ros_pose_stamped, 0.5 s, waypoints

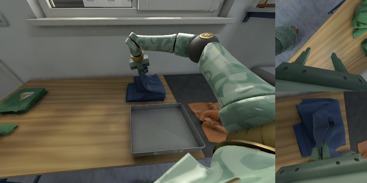R 604 -332 161, 2 -27 -96, -44 -87 23, 9. L 459 309 166, 18 2 -98, 98 13 18, 70. Base. Head -30 42. Camera 159 -42 490, 64 -37 -67, -50 -87 0
right_pose: {position: {x: 0.6037, y: -0.3322, z: 0.1607}, orientation: {x: 0.966, y: -0.221, z: 0.041, w: 0.130}}
right_gripper: {position: 0.0090}
left_pose: {position: {x: 0.4592, y: 0.3093, z: 0.1664}, orientation: {x: 0.656, y: 0.749, z: 0.066, w: 0.060}}
left_gripper: {position: 0.0695}
base: {forward: 0.0000, left: 0.0000, turn_left: 0.000}
head: {pan: -0.522, tilt: 0.733}

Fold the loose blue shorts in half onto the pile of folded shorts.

right_pose: {position: {x: 0.6179, y: -0.3034, z: 0.1063}, orientation: {x: 0.960, y: -0.217, z: 0.031, w: 0.174}}
right_gripper: {position: 0.0057}
left_pose: {position: {x: 0.4591, y: 0.3094, z: 0.1664}, orientation: {x: 0.656, y: 0.750, z: 0.066, w: 0.058}}
base: {forward: 0.0001, left: 0.0001, turn_left: 0.000}
head: {pan: -0.514, tilt: 0.733}
